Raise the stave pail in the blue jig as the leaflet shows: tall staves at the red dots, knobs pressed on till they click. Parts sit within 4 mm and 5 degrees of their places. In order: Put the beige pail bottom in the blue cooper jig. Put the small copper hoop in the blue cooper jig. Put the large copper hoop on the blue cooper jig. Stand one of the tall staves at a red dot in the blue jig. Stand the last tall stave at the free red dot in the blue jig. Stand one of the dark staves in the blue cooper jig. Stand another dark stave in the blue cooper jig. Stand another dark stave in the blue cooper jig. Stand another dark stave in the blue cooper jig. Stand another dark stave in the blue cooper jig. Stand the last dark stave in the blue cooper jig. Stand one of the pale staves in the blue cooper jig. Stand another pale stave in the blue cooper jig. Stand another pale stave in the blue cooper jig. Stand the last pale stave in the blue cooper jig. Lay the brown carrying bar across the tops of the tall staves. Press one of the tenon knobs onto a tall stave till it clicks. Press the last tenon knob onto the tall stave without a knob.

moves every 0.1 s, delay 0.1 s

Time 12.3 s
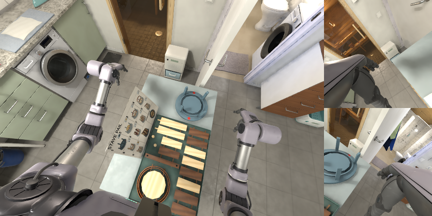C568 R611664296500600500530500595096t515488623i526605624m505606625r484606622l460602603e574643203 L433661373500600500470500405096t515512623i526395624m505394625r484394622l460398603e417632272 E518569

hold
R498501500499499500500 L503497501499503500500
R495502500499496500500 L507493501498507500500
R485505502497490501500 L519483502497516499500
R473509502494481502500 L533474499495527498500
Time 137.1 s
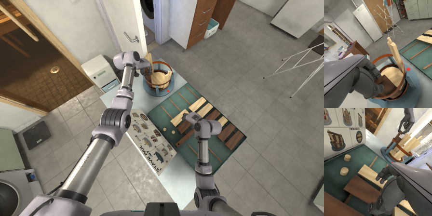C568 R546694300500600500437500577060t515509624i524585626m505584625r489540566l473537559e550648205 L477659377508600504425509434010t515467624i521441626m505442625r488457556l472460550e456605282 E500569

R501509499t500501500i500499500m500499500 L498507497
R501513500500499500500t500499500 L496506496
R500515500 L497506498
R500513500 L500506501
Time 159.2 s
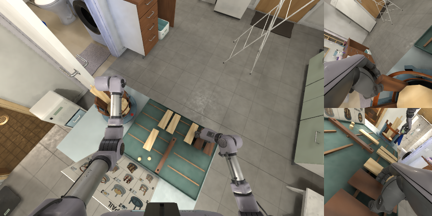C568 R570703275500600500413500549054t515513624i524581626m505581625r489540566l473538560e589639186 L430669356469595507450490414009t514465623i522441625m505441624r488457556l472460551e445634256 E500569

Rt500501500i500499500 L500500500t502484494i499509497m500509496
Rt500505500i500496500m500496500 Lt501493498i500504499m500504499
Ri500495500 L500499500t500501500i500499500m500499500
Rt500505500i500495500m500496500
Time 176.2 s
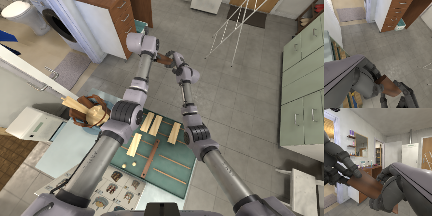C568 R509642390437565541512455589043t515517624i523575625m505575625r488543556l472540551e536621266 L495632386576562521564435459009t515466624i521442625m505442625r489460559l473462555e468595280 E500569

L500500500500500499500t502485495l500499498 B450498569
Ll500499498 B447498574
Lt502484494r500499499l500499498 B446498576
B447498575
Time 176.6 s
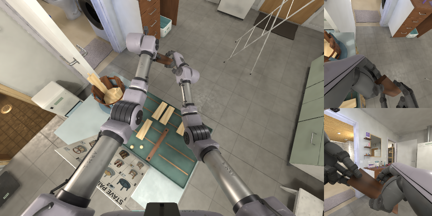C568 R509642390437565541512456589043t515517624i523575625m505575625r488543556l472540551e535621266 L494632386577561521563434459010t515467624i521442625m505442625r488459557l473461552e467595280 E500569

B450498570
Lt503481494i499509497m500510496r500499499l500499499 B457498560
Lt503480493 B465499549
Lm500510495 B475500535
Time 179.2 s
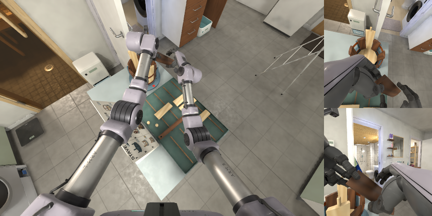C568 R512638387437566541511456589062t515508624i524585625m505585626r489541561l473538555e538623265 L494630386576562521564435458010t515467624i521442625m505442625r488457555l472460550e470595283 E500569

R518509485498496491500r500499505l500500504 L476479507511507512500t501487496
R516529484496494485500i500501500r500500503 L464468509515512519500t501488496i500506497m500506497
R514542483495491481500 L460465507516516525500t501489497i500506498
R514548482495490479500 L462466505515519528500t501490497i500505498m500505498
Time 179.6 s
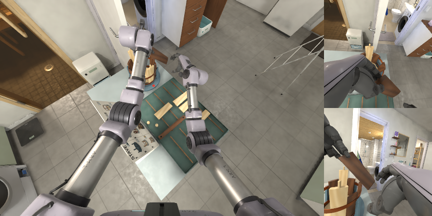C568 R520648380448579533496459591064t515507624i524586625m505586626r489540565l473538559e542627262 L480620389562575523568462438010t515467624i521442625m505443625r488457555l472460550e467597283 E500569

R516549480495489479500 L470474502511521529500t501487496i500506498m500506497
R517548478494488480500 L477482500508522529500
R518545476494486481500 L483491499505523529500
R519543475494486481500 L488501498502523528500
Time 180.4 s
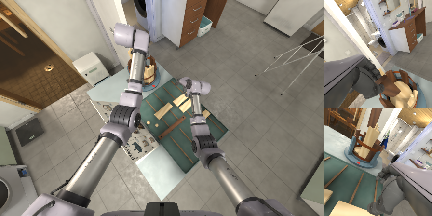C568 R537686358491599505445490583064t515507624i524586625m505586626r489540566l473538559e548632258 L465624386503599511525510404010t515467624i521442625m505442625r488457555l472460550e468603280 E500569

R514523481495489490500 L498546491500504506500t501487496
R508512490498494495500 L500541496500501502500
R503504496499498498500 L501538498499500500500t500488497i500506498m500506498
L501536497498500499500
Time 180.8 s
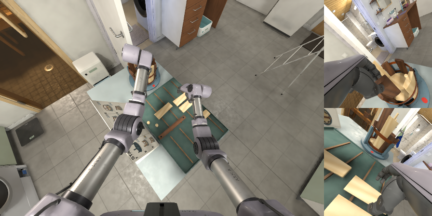C568 R541693352500600500436500577064t515507624i524586625m505586626r489540566l473538559e550633257 L464642384498599510520510403010t515467624i521442625m505442625r488457555l472460550e468611275 E500569

L503535496498500499500
L504533497498500499500t501490497
L504525498498500499500t501491497i500505498m500505498
L502515499t501492498i500504499
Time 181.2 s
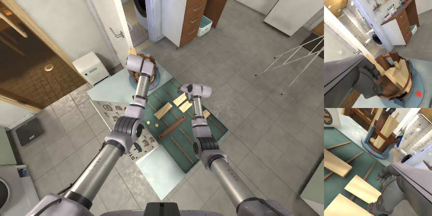C568 R541692352500600500436500577064t515507624i524586625m505586626r489540566l473538559e550633257 L466656382499600507520507402010t514467624i521442625m505442626r488457555l472460550e467612274 E500569

Lt501492498m500504498
Lt501491497
L500500500
hold
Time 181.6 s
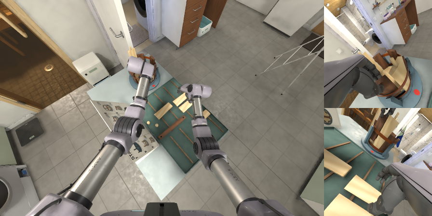C568 R541692353500600500436500577064t515507624i524586625m505586626r489540566l473538559e550633257 L466657382499600507520507402011t515467624i521441626m505442626r488457555l472460550e467612274 E500569

R500501500t500501500i500498500m500498500 L500500500499500500500t500490497i500505498m500505498
R500503501i500499500m500499500 L502503502t501489497i500506498m500506498
R500505501t501508500i500496500m500496499 L505505504500501500500t501488496m500506497
R500506502t500501500i500499500m500499500 L505507503i500507498m500507497
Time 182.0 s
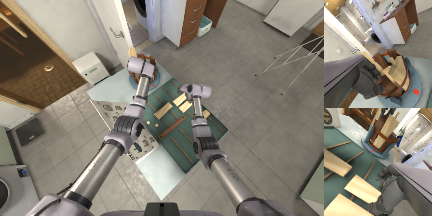C568 R541694353500600500436500577060t515509624i524585625m505584625r489540566l473538559e550632257 L467659383499600506520506402010t515467624i521442625m505442626r488457555l472460550e467611275 E500569

R499507501t500501500i500499500m500499500 L502508500
R499510501t500499500 L501508496t501487496
R499513500i500499500 L501506494
R501514499 L502507496
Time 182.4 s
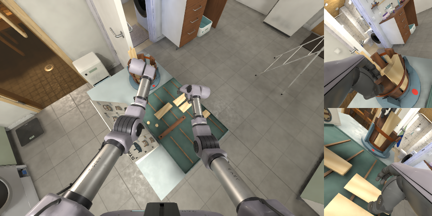C568 R541698353500600500436500577058t515510624i524583625m505584625r489540566l473538559e550631259 L468661382499600506520506402010t514467624i521442625m505442625r488457555l472460550e467612274 E500569

R501513499 L501509499
R500511500 L500512500500500500500
R500509500 L500513500502500500500
R500507500 L502516497503500501500
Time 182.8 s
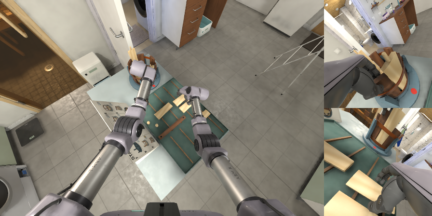C568 R541702353500600500436500577058t515510624i524583625m505584625r489540566l473538559e550630260 L468664382499600508520508402010t514467624i521442626m505442625r488457555l472460550e467613274 E500569

R500506499 L503518494503500501500
L502514494502500500500
Lt503488496
hold
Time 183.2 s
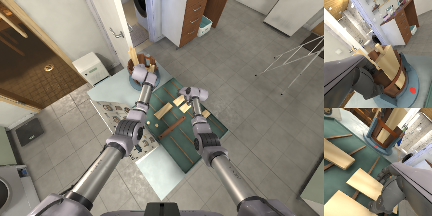C568 R541704353500600500436500577058t515510624i524583625m505584625r489540566l473538559e550630261 L469668381498599511520511403010t514467624i521442626m505442625r488457555l472460550e468616272 E500569

hold
Lt502490498i500506498m500505498
L500502498t501496499i500502499m500502499
Lt499500500i500499500m500499500
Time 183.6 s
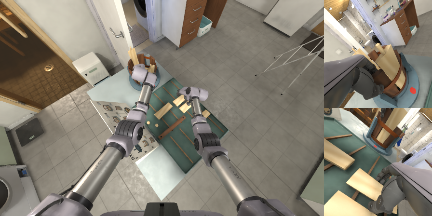C568 R541704353500600500436500577058t515510624i524583625m505584625r489540566l473538559e550630261 L468668381498599511520511403010t514468624i521442625m505442625r488457555l472460550e468616271 E500569

Lt500501500
Li500499500m500499500
Lt500501500i500499500m500499500
L501498500499500500500t500503500i500497500m500498500
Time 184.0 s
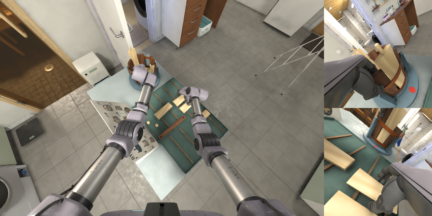C568 R541704353500600500436500577058t515510624i524583625m505584625r489540566l473538559e550630261 L469669381498599511520511403014t514469624i522440626m505440626r488457555l472460550e468616271 E500569

L502496500498499500500t500504500i500497500m500497500
L504489500497499500500t500502500i500497500m500497500r500501501l500500501
L504485499496499500500t501500500i500497500m500496500r500502505l500501504
L504486499496499500500
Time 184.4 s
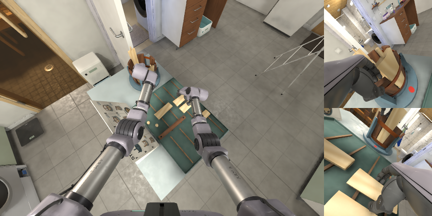C568 R541704353500600500436500577058t515510624i524583625m505584625r489540566l473538559e550630261 L470665380498600507521507402020t514472624i522436626m505437626r488458557l472460552e469614273 E500569

L502491499r500501505l500501504
L501496499499499500500r500501506l500501504
Ll500501504
Ll500501504
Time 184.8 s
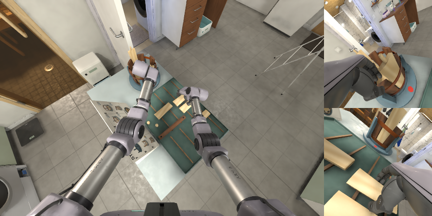C568 R541704353500600500436500577058t515510624i524583625m505584625r489540566l473538559e550630261 L470663380498600505522505403021t515471624i522435626m505435626r489460564l473462557e469613273 E500569

Lr500500502l500501502
Li500503500m500503500
Lt500496501i499506500m500506500
L500499500
Lt500495500i500504499m500505499
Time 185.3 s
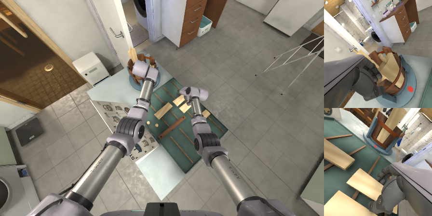C568 R541704353500600500436500577058t515510624i524583625m505584625r489540566l473538559e550630261 L470663380498600505522505403016t515470625i522439626m505439626r489460566l473462559e469613273 E500569

Li500503499
Lt501492497i500505498m500505498r500500498l500500499
Lt500499500i500499500m500501500r500500499l500500501
L500498500t500495499i500501500m500502500l500500499
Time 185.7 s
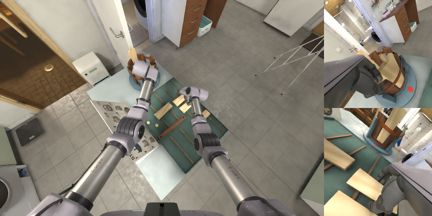C568 R541704353500600500436500577058t515510624i524583625m505584625r489540566l473538559e550630261 L470662380498600505522505403004t515463623i521444624m505444624r489460565l473462559e469613273 E500569

L498495501t501492498i500502500m500503499r500500497l500500498
L494491503500501500500t501488496i500506499m500505498
L489490504t500504502i500498501m500497501r500500502l500500501
L490492504
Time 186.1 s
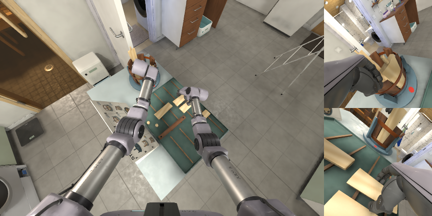C568 R541704353500600500436500577058t515510624i524583625m505584625r489540566l473538559e550630261 L469660381498600505521505402000t516456622i521445624m505447623r489460563l473462557e468612274 E500569

L493496503t499507502r500500503l500500502
L496498502
hold
hold
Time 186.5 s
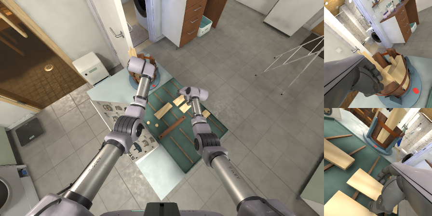C568 R541704353500600500436500577058t515510624i524583625m505584625r489540566l473538559e550630261 L466658382498600505521505402007t515464624i521442625m505442625r489460566l473462559e467612275 E500569

hold
L503507502503498504500
L506513503506495507500
L507514502504496505500
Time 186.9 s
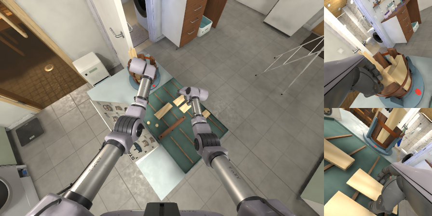C568 R541704353500600500436500577058t515510624i524583625m505584625r489540566l473538559e550630261 L467661383493599508524510403007t515464624i521442625m505442625r489460566l473462559e468612274 E500569

L504511500
L501507497
L501506494
L502507496
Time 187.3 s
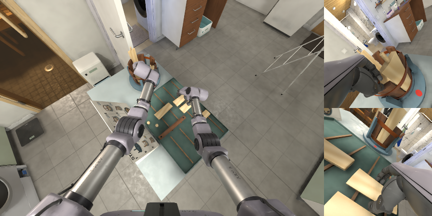C568 R541704353500600500436500577058t515510624i524583625m505584625r489540566l473538559e550630261 L468664382492599510525512404006t515463624i521442625m505442625r489460566l473462559e469613273 E500569

L501509500
L500513501501500501500
L501518498502500501500t502504502
L502524493502500500500
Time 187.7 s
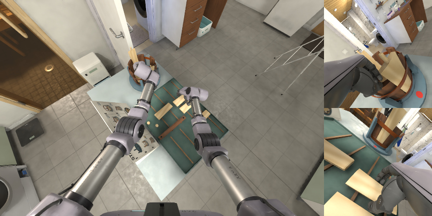C568 R541704354500600500436500577058t515510624i524583625m505584625r489540566l473538559e550630260 L468664384490599513525515404000t514456621i521442625m505442625r489460566l473462559e469612273 E500569

L503529489502500500500t502511504
L503529488t502517506
Lt503520506
R502501496 Lt503524507
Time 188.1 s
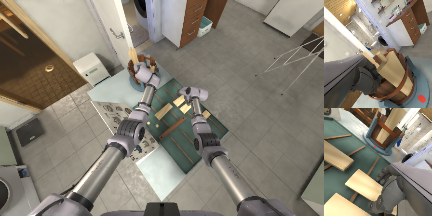C568 R541704354500600500436500577058t515510624i524583625m505584625r489540566l473538559e550630260 L468665384490598518525520405000t514451620i521441626m505442625r489460566l473462559e470615271 E500569

Lt503527508m500501501
Lt504529508
Lt504535507i500498500m500497501
L502527487t505542506i501494500m500492501
Lt505547506m500490501
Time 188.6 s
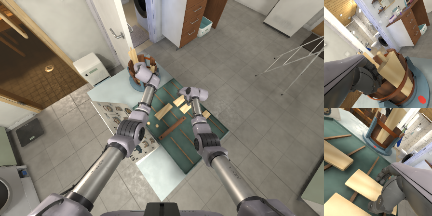C568 R541704354500600500436500577058t515510624i524583625m505584625r489540566l473538559e551630260 L469665384490598518525520405000t517454620i522439626m505439626r489460566l473462559e470615271 E500569

Lt504549505m500495500
Lt502546504
Lm500501500
Lt499535501m500501500
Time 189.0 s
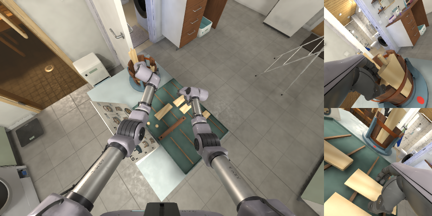C568 R541704354500600500436500577058t515510624i524583625m505584625r489540566l473538559e550630260 L469664384492598517525519405021t520471624i522435626m505434626r489460566l473462559e470614271 E500569

L499530485497500500500t498533501
L499528485496501499500t497533501
L498524485495503498500t496533501
L498520485495504497500t495533501
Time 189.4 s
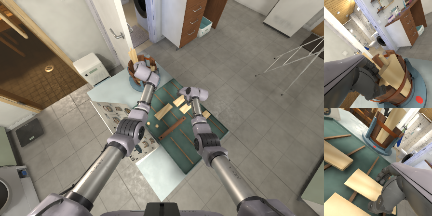C568 R541703354500600500436500577058t515510624i524583625m505584625r489540566l473538559e550630260 L469664384495599515523516404020t520470624i522435626m505435626r489460566l473462559e469614272 E500569

L499518485496503498500t493534501
L500517487497502499500t492532500
Lt492528499
Lt499483500
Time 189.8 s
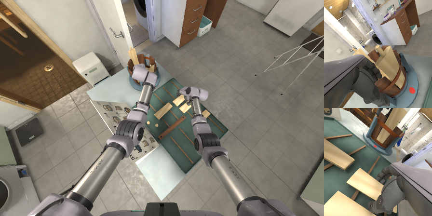C568 R541704353500600500436500577058t515510624i524583625m505584625r489540566l473538559e550630261 L469668380499599511521511403052t513502625i522435626m505435626r489460566l473462559e468616271 E500569

Lt502472500
Lt503474500
Lt502489499i500502500m500501500
Lt501497499i500505500m500505500
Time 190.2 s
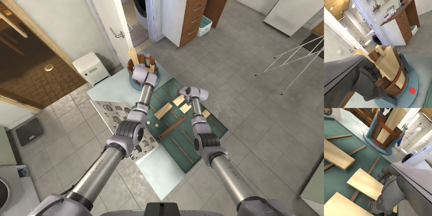C568 R541704353500600500436500577058t515510624i524583625m505584625r489540566l473538559e550630261 L469668381498599511520511403024t515474625i522436626m505435626r489460566l473462559e468616271 E500569

L500499500t500496499i499506499m500506499
L500499500t500494500m500506500
Lt500495500i500503500m500503500
Lt500495500
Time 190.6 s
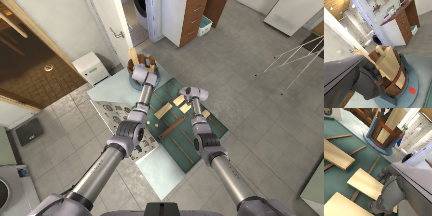C568 R541704353500600500436500577058t515510624i524583625m505584625r489540566l473538559e550630260 L469667381498599511520512403013t515470625i521441625m505441626r489460566l473462559e468616271 E500569

Lt500497499i500499500m500502499
L499499500t501488496i500504498m500506497r500500498l500500499
L499497499t502482493i499508496m500510495r500500497l500500497
L498495499498500500500t502482494i499509497r500500497
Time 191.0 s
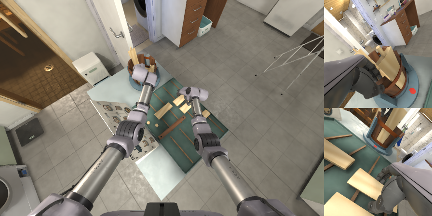C568 R541704353500600500436500577058t515510624i524583625m505584625r489540566l473538559e550630261 L469667381498599511520512403010t515467624i521441625m505442625r489460564l473462558e468616271 E500569

L498494498497500500500t501482494i499509497r500500497
L496493499495500499500t502480493i499510497m500511495r500500497l500500498
L495495498494500499500i499510496r500500497l500500498
L495497498495500499500t503481493r500500497l500500498
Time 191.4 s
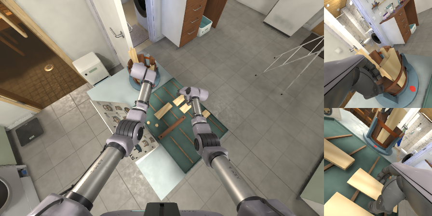C568 R541704353500600500436500577058t515510624i524583625m505584625r489540566l473538559e550630260 L467664380499600505520506402010t515467624i521442625m505442625r489460561l473462555e467614273 E500569

L496499498497499500500t503482494i499508497r500499497l500499498
L497500499498499500500m500510496r500499497l500499498
Lt503483494i499507498l500499498
Lr500499498l500499498
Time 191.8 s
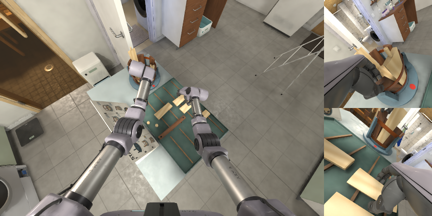C568 R541704353500600500436500577058t515510624i524583625m505584625r489540566l473538559e550630260 L466664380500600503521503402010t515467624i521442625m505442625r488459557l473461553e467613274 E500569

Lt502484495m500509496
Lt502485495i500506498r500498499l500499499
L502499503498499504500t502486496l500499499
L506497509496498509500m500508496
L508496512495498511500t502487496
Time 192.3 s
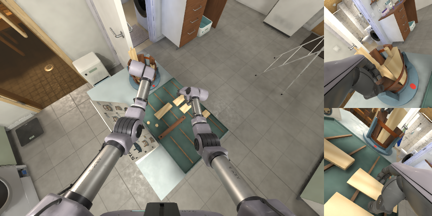C568 R541704353500600500436500577058t515510624i524583625m505584625r489540566l473538559e550630261 L467664380496600501521502402010t515468624i521442625m505442625r488457556l472460551e468608277 E500569

L505500507497498507500i500505498m500507497
L502505500
L502508494
L502507494t502486495i500506498
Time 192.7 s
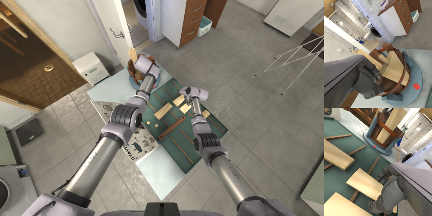C568 R541704353500600500436500577058t515510624i524583625m505584625r489540566l473538559e550630261 L468664382487599497524500403010t515468624i521442625m505442625r488457556l472460551e469601281 E500569

L501507499
L500508502501500500500t502485495m500508496
L500509502502500501500t502483495i499507498m500509496
L501512499503500501500t502482494
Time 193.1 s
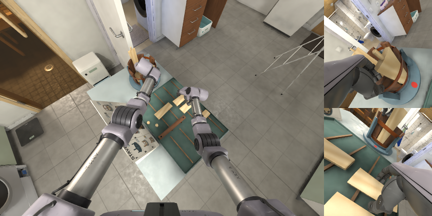C568 R541704353500600500436500577058t515510624i524583625m505584625r489540566l473538559e550630260 L469667382487599498524501403010t515467624i521442625m505442625r488457556l472460551e469601281 E500569

L502515496503500501500m500509496
L502517493502500500500
L501512495t502483494m500508496
hold
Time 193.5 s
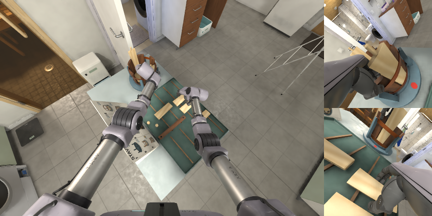C568 R541704353500600500436500577058t515510624i524583625m505584625r489540566l473538559e550630261 L469672381486599502523505403010t515467624i521442625m505442625r488457556l472460551e469604279 E500569

L500504498
L500504497500500500500
hold
hold
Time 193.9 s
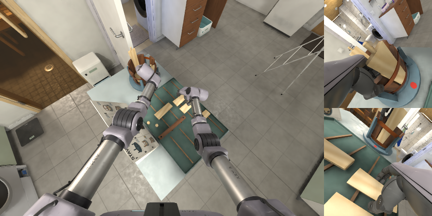C568 R541704353500600500436500577058t515510624i524583625m505584625r489540566l473538559e550630260 L469672381486599503523506403010t515467624i521442625m505442625r488457556l472460551e469605279 E500569

L500504498i499508497m500510496
hold
hold
Rt500502500i500497500m500497500 L500503498t502489497i500505498m500506497
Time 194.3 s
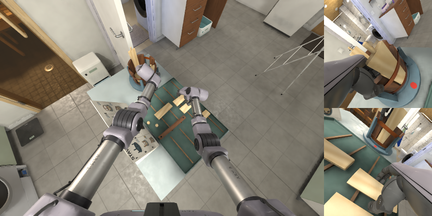C568 R541704353500600500436500577058t515510624i524583625m505583625r489540566l473538559e550630260 L469672381486599503523506403010t515467624i521442625m505442625r488457556l472460551e469604279 E500569

Rt500505500i500495500m500495500 Lt500498500i500501500m500501500
Ri500495500m500495500 Lt500501500i500499500m500499500
Rt500504500i500495500m500495500
Rt500504500i500496500m500495500 Li500499500m500499500
Rt500504500 L500500498t500501500i500499500m500499500
